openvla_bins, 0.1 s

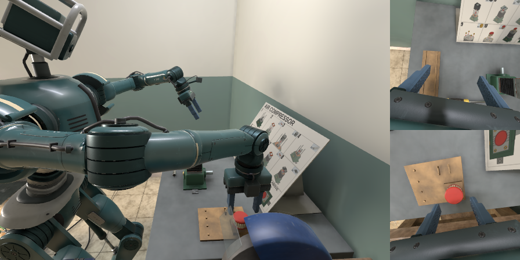R 134 217 543, 0 92 38, 99 -4 11, 61. L 14 -82 948, 51 82 27, -13 38 -92, 98. Base. Camera 497, -1 -93 -38

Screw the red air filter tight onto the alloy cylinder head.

128 131 130 128 128 128 142 128 128 128 128 128 128 228 128 128 128
